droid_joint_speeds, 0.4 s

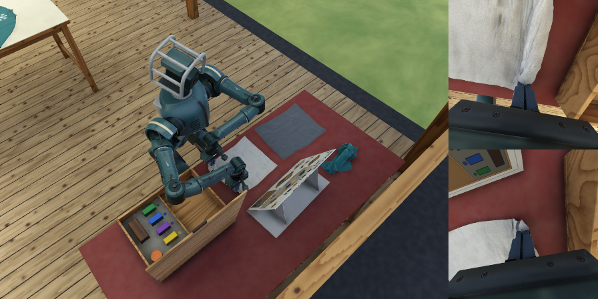R joints 94 45 -97 108 91 -88 -97, 434 -188 47, -1 -4 -100, -35 -94 4, 2. L joints 93 -8 -94 105 -88 82 93, 254 -125 46, -1 -4 -100, -34 -94 4, 1. Torso joints 289. Base. Camera 803 -847 1485, -31 48 -82, 86 50 -3

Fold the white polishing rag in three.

[0.06, -0.35, 0.00, -0.26, 0.10, -0.24, 0.08, 1.00, -0.03, 0.36, 0.11, 0.27, 0.00, -0.11, -0.08, 1.00, 0.000, 0.000, 0.000, 0.000]
